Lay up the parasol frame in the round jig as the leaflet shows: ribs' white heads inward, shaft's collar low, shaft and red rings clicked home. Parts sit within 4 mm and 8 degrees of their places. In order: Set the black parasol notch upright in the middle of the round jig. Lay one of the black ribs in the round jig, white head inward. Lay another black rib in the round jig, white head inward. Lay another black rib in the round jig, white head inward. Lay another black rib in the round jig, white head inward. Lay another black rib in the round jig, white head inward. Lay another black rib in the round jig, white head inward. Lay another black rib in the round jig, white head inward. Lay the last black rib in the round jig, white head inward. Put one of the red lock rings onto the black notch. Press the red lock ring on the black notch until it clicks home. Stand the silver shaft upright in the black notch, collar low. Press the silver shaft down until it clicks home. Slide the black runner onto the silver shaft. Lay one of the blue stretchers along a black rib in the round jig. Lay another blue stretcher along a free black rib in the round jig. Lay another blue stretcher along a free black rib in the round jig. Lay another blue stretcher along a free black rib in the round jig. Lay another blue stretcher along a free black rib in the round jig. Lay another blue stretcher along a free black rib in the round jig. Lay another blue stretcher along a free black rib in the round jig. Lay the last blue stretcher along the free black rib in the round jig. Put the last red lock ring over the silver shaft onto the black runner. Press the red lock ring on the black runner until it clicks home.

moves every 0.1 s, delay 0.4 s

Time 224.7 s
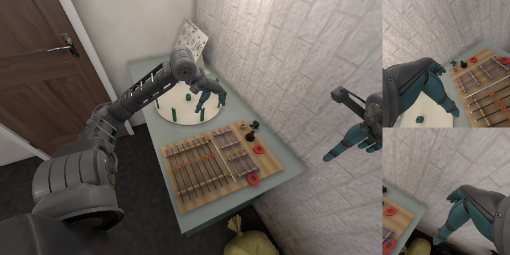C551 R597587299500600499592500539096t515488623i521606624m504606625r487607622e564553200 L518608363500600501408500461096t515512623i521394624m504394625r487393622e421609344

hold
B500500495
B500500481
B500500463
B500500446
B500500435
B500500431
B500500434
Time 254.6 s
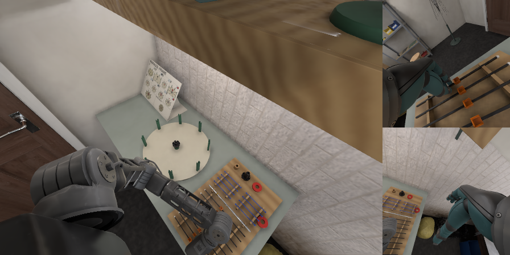C552 R551586238500600500592500539096t515488623i521606624m504606625r487607622e572545149 L503706252501600501578499563001t515463625i525447627m507446626r490460567e450646310

Li498507498r500500497
L500497500t501490497
L500493500r500500497
L499489502
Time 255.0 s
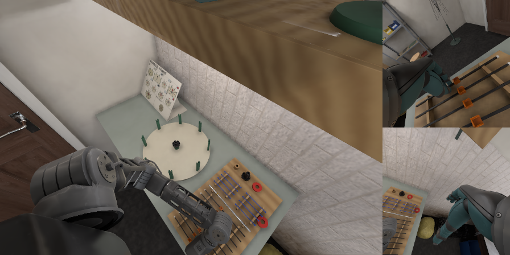C552 R551586238500600500592500539096t515488623i521606624m504606625r487607622e572545149 L503706253501600501578499563000t515462624i524447626m506446625r490460563e450646310

L499486505499498500500m500504498r500499497
L496481512499493500500
L492474522499487500500
L488471532499480499500r500499498
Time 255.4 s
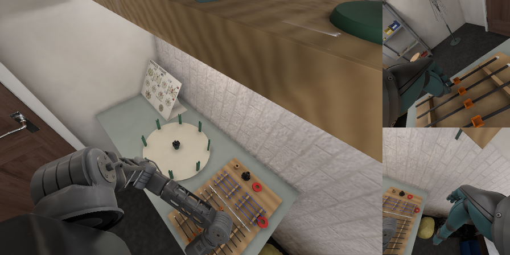C552 R551586238500600500592500539096t515488623i521606624m504606625r487607622e572545149 L503704253501600501578499563000t515462624i523448626m506447625r490460560e449645310

L486472539498474498500e452477527
L485477544498470498500e446471526
L484481547499469498500r500499499e445463526
L483485550499468498500e446455525
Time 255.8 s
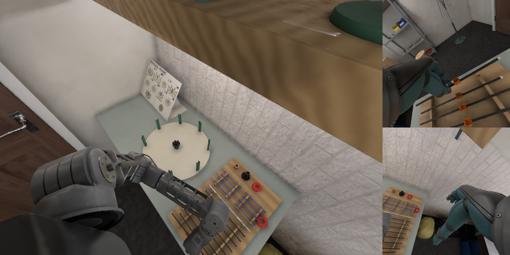C552 R551586238500600500592500539096t515488623i521606624m504606625r487607622e572545149 L500694261502600500566499575000t515462624i523448626m506447625r490458558e441641318

L483487551499468498500e447450521
L483489550500470498500e454444520
L485491546500472498500e459450510
L486493545500473498500e459466492
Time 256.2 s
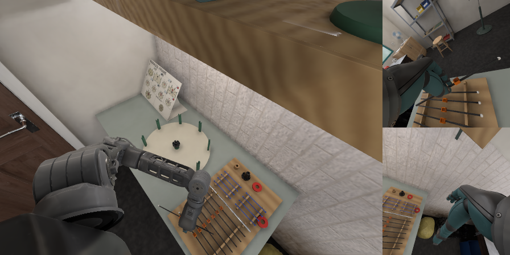C552 R551586238500600500592500539096t515488623i521606624m504606625r487607622e572545149 L494686279505600499530500595000t515462624i523448626m506447625r490457556e419627328

L484494547500472497500e456480474
L482494551501470497500e456492461
L482495554501469498500e462510447
L482496554501469498500e473528436
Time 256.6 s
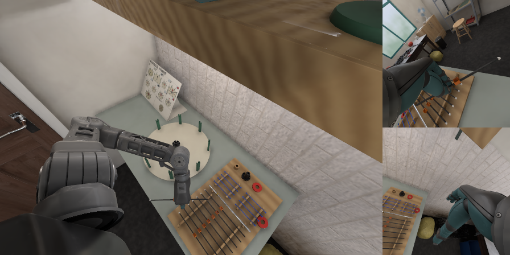C552 R551586238500600500592500539096t515488623i521606624m504606625r487607622e572545148 L488682298508600500490501599000t515462624i523448626m506447625r490457556e401608332

L482497553502469498500e485534436
L482498553502469499500e493525452
L483498554502469499500
L484498555502469499500
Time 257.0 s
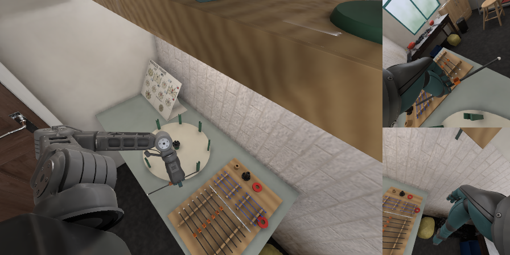C552 R551585238500600500592500539096t515488623i521606624m504606625r487607622e572545148 L481679319510599505450501587000t515462624i523448626m506447625r490457556e386610312

L483499554502469499500
L483500554502468499500
L483501554503469500500
L484502554503469500500
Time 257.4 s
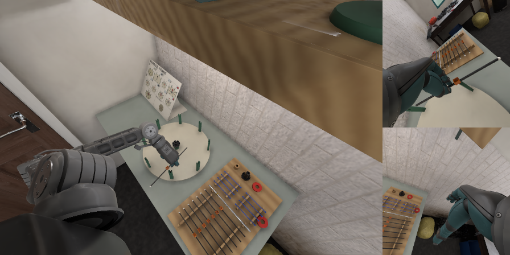C552 R551586238500600500592500539096t515488623i521606624m504606625r487607622e572545149 L473679341509599511418501557000t515462624i523448626m506447625r490457556e384618298

L484502553503469500500
L484503553503469500500
L484504553503469501500
L485504553503469501500
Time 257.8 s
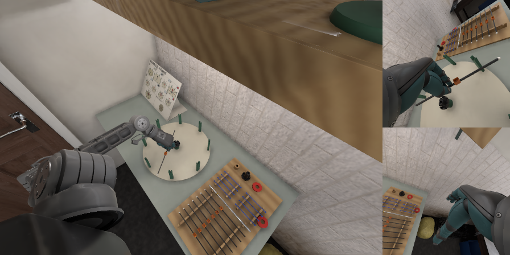C552 R551586238500600500592500539096t515488623i521606624m504606625r487607622e572545149 L466679363503599516402500517000t515462624i523448626m506447625r490457556e386621295

L486505552503469502500
L486506550503470502500
L488507547503473502500
L489508541502479501500
